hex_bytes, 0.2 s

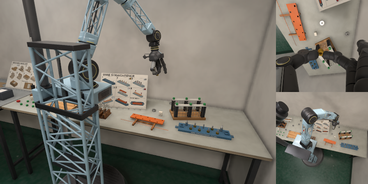R 155 331 1248, 15 99 -8, 51 -1 86, 9, tips 0 -20 158, 30 101 174, 0 12 160, -30 95 176. Base. Camera 653, 1 36 93, 100 -2 0

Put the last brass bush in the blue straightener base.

5967A18708537F59CDFFF800800800800800800800800800800800800800800800
